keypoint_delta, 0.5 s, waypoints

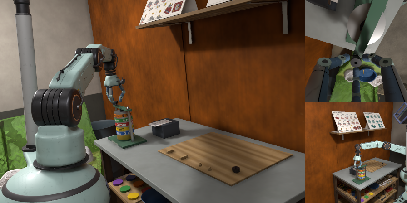R -245 280 1554, 0 100 6, -95 2 -31, 34, tips 0 -26 146, 21 12 146, -22 13 146. Base. Camera 498, -2 19 98, 99 12 0

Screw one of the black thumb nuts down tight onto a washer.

R499500500463499529540502472t500503499i496498500m502498500 B500500500
